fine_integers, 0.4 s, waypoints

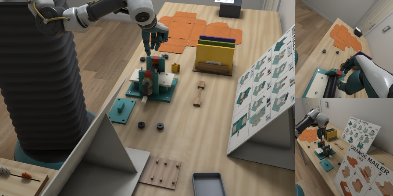R 529 -328 156, -1 0 -100, 46 89 -1, 29, tips 15 25 124, 23 69 125, 6 69 125, -10 40 66, -21 39 59. Base. Camera 521 -1348 720, -1 79 -61, 100 0 -1
52881,-32845,15607,-7417,-30446,61,2908,1489,2484,12434,2322,6865,12491,624,6918,12515,-979,4013,6562,-2113,3931,5928,0,0,0

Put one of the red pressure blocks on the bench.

54492,-30338,14755,-4123,-31080,-24,2899,1511,2570,12435,2321,6778,12487,622,6922,12512,-984,4021,6576,-2169,3935,5846,-17,-3,-5
